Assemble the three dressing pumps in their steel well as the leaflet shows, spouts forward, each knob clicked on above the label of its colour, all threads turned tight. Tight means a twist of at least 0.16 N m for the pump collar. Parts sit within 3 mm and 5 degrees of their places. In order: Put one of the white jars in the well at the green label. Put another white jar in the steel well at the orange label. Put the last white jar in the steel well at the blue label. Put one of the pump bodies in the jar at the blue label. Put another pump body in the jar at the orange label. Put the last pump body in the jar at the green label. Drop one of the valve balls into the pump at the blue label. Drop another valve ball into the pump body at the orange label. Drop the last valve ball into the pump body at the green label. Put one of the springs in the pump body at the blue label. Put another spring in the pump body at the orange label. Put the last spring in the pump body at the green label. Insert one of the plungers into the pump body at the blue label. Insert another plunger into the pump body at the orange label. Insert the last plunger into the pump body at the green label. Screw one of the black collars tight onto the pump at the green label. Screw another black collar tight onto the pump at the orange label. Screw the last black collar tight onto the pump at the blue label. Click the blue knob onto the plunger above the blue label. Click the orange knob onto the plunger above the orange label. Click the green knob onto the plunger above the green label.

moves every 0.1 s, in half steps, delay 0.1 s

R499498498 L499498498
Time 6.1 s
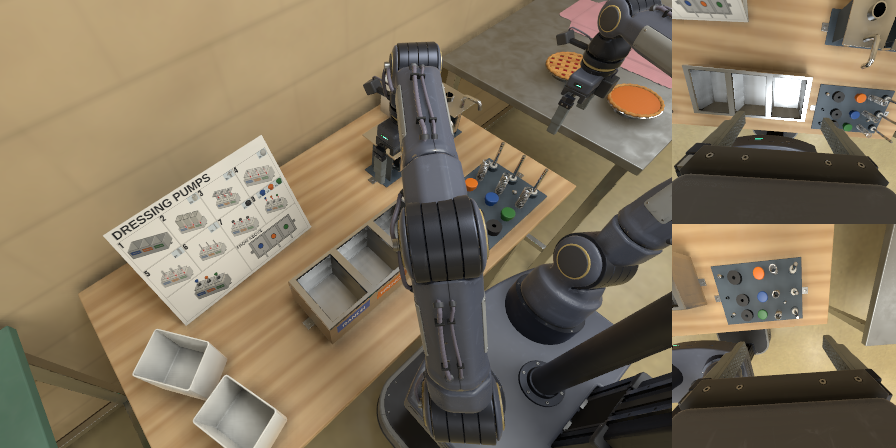C557 R623654419500600500576500565110e645593343 L526652385500600500576500565110e525597306

R499494498 L499494496
R499484496e500486500 L500486496e500486500
R500470496e500470500 L500472496e500470500
R500458496e500458500 L501458497e500458500
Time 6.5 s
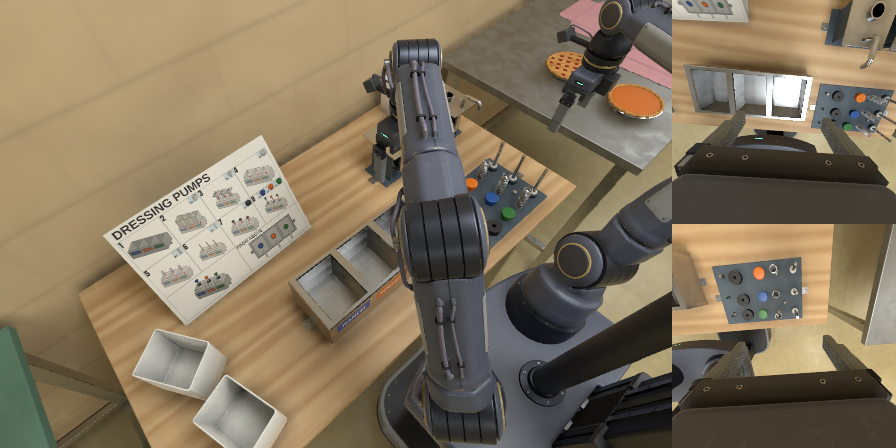C557 R623652419500600500576500565110e645592344 L526650385500600500576500565110e525597307

R501450497e500456500 L499448498e500456500
R499444498e500456500 L499444498e501458502
R499448498e500458500 L499448498e500458500
R499454496e500456500 L501454497e500456500
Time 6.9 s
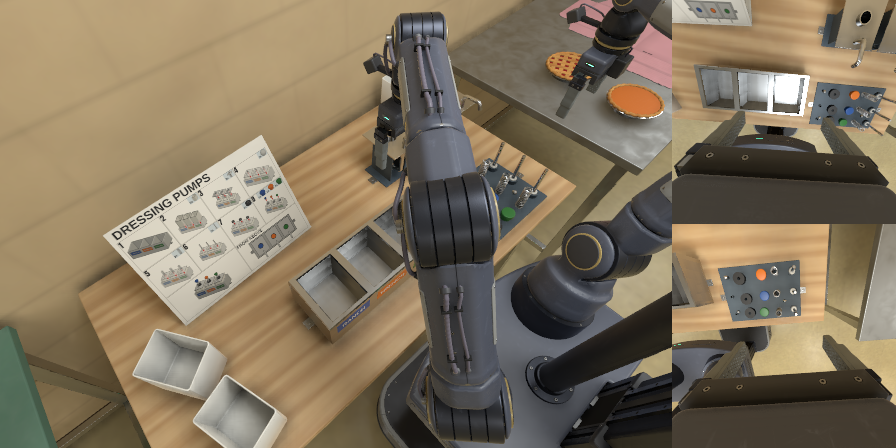C557 R623640419500600500576500565110e645581343 L526638385500600500576500565110e525585307

R500458496e500456500 L500458496e500456500
R499456496e500456500 L499456496e500456500
R501456497e500456500 L499456496e500456500
R499454498e500456500 L499454498e500456500
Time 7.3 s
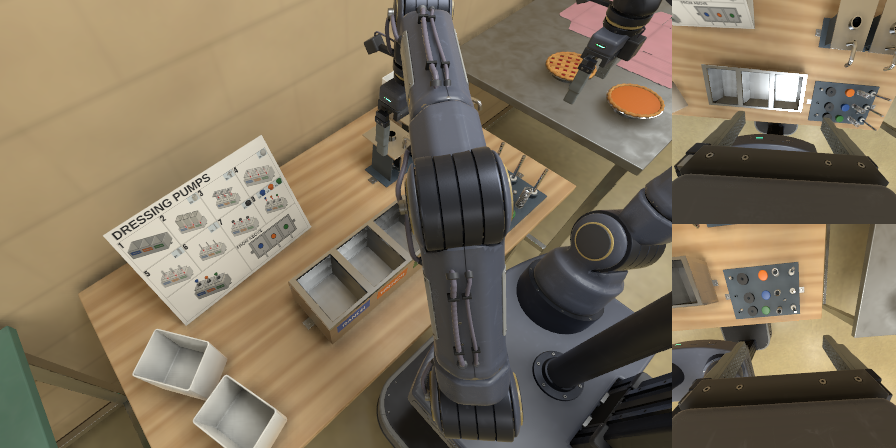C557 R623632419500600500576500565110e645574343 L526630385500600500576500565110e525579307

R501454497e500458500 L501456497e500458500
R499454496e500458500 L501456497e500458500
R499458496e500458500 L500460496e500458500
R499460496e500458500 L499460496e500458500
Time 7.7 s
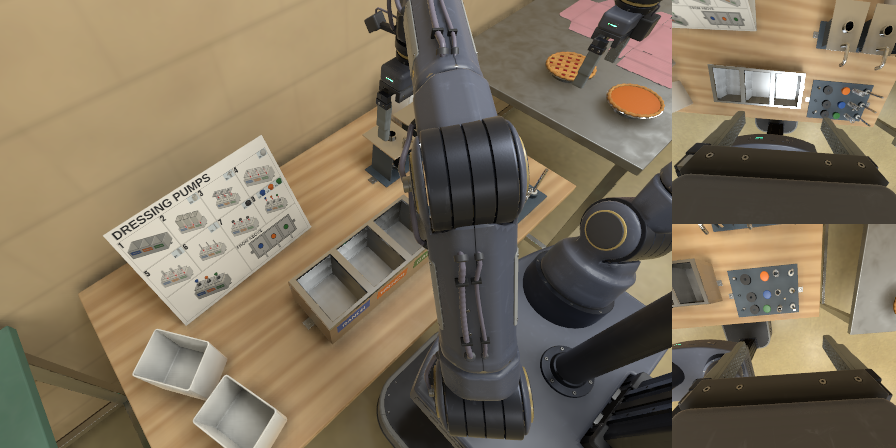C557 R623623419500600500576500565110e645565343 L526621385500600500576500565110e525569307

R500466496e500458500 L499466496e497458499
R501476497e500466500 L499476498e497466499
hold
L500498496
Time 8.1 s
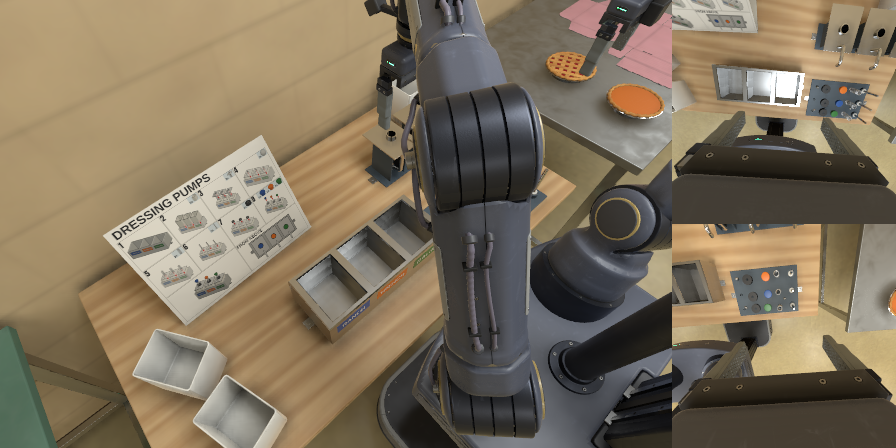C557 R623617419500600500576500565110e645556344 L526615385500600500576500565110e525561307

hold
hold
hold
L487506488
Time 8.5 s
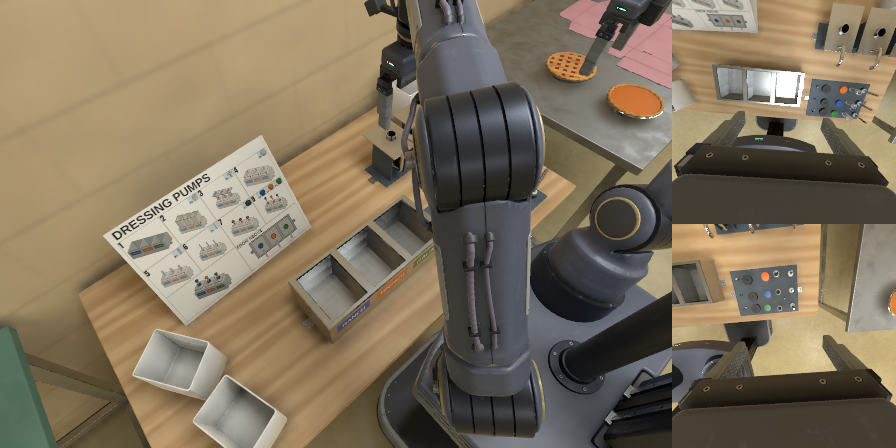C557 R623617419500600500576500565110e645556344 L526615385500600500576500565110e525561306

L469520475
L446536459500496500500
L427548444500494500500
L417556435500490500500
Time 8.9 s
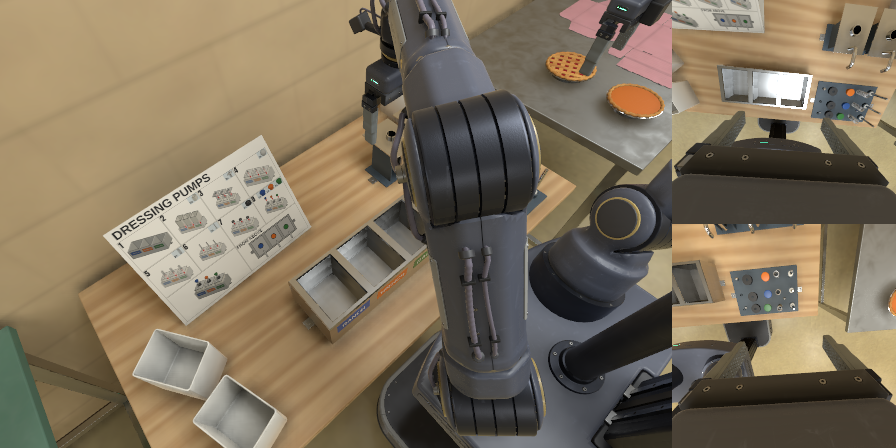C557 R623617419500600500576500565110e645556344 L515623378500600499575500567110e521559300

L412562433502486499500
L407564431500484500500
L404564430500482500500
L406562429500482500500
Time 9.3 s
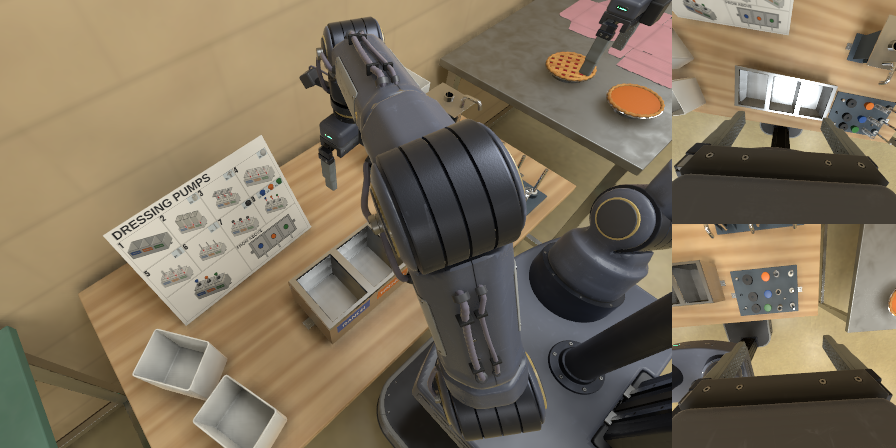C557 R623617419500600500576500565110e645556344 L496636364500600500567500574110e515558290

L405562427501482502500
L408560428501484502500
L406560429500484500500
L404562428500484500500
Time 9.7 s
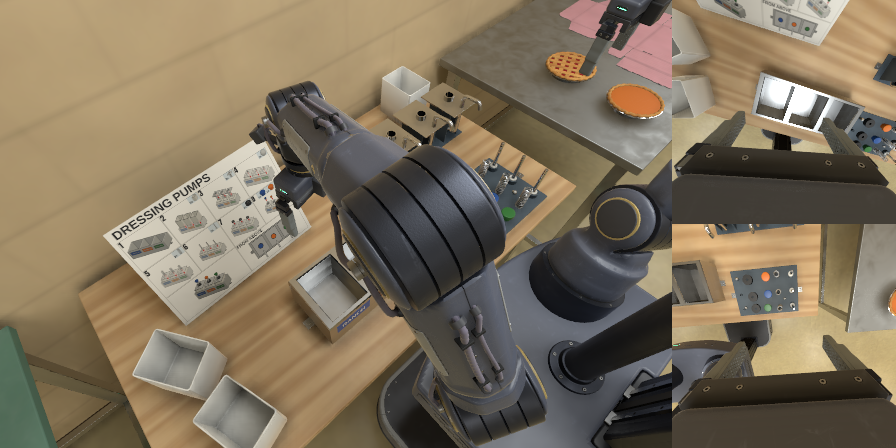C557 R623617419500600500576500565110e645556344 L476650349500600500557500582110e509560286

L404562430500484500500
L404560428501482502500
L406556429501482502500
L405558427499482503500
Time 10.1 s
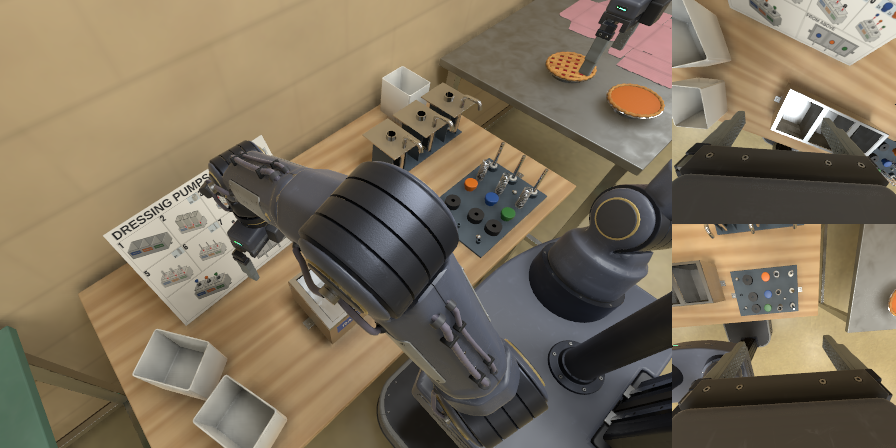C557 R623617419500600500576500565110e645556344 L456663335500600500546499589110e502563286

L406556429500484500500
L404558428500484500500
L401558427501484502500
L402556429501484502500
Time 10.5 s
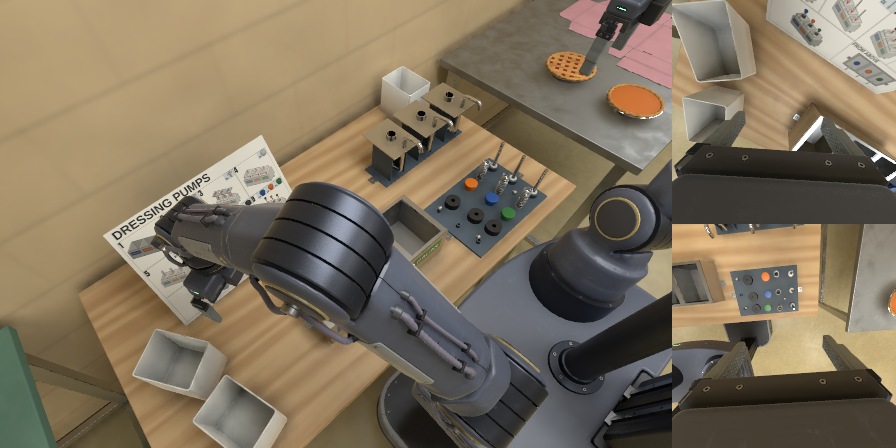C557 R623617419500600500576500565110e645556344 L435675320500600500535500594110e490572287

L406554429501484502500
L409552430501486502500
L410550434501488502500
L422542442
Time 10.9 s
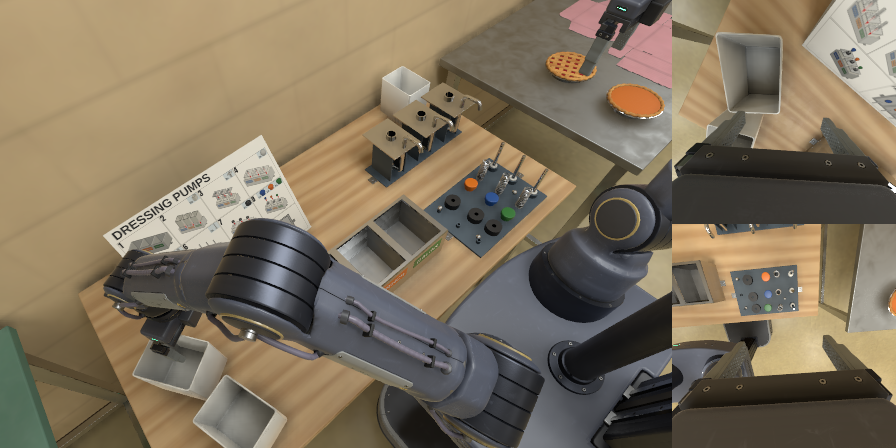C557 R623617419500600500576500565110e645556343 L415686306500600501525499597110e478584286

L437534454498496501500
L458522469
L475514480
L487504490
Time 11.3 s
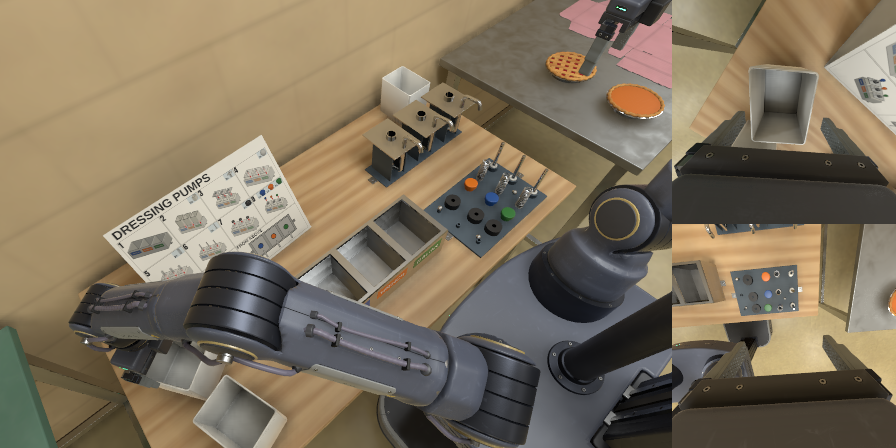C557 R623617419500600500576500565110e645556343 L405692298500600500524500597110e471593285

hold
L502498499
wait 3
L504496499
hold
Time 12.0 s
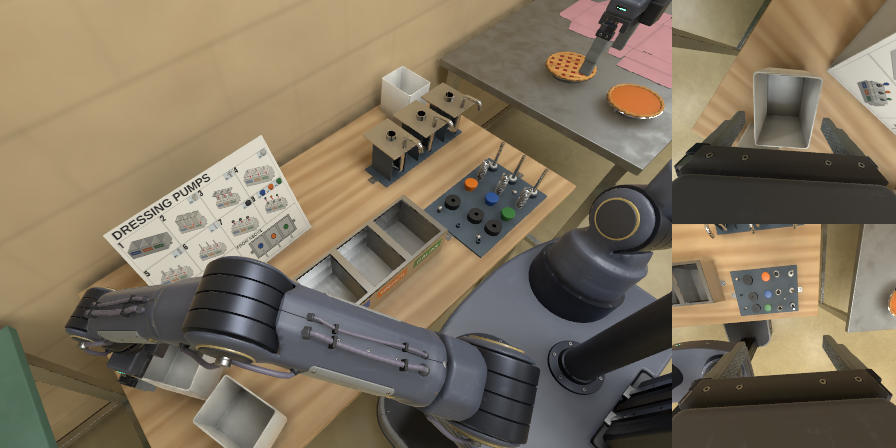C557 R623617419500600500576500565110e645556343 L404693298500600500524500597110e470594285

hold
hold
L504512500
L504526500
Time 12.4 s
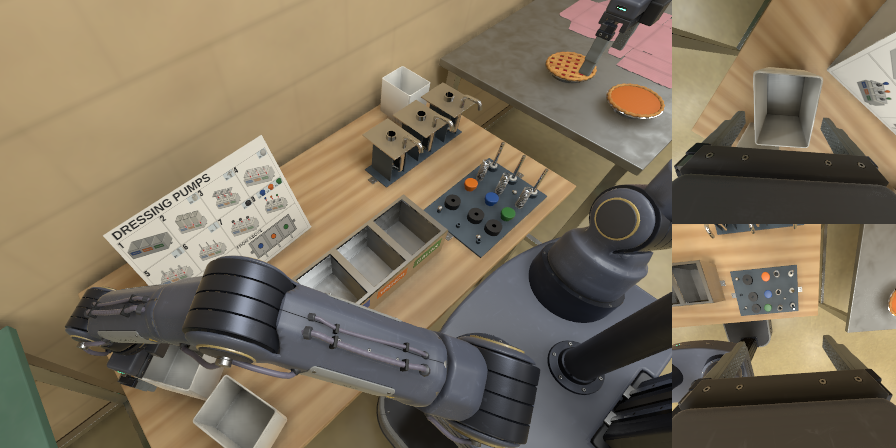C557 R623617419500600500576500565110e645556343 L405692298500600500524500597110e470594285

L504540500
L504542499
L504536499
L502524499
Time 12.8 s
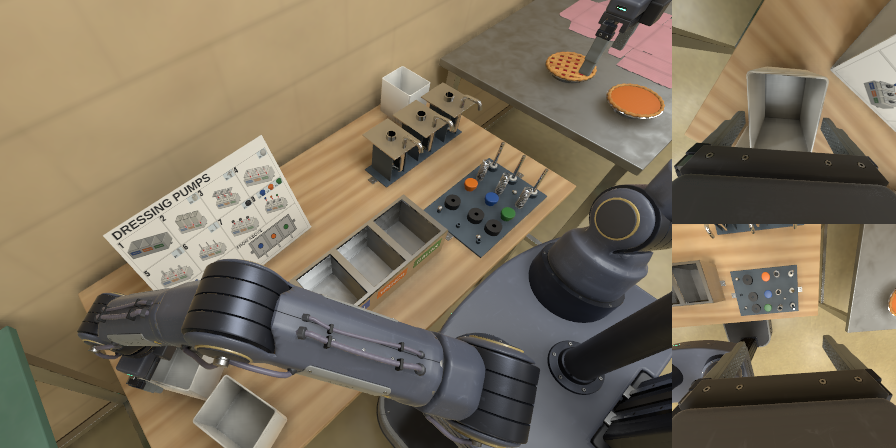C557 R623617419500600500576500565110e645556343 L405701298500600500524500597110e468598285

L502510499
L502502499
hold
L502498499500498500480
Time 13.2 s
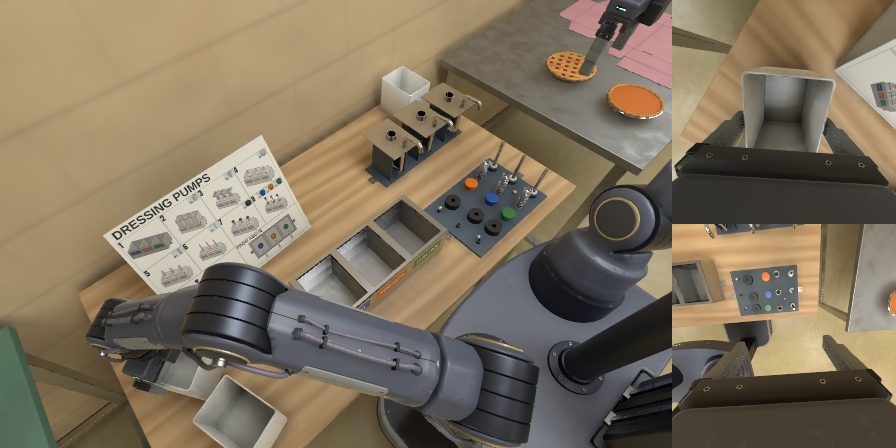C557 R623617419500600500576500565110e645556343 L405703298500600500524500597110e468599286

L502498499
hold
hold
hold
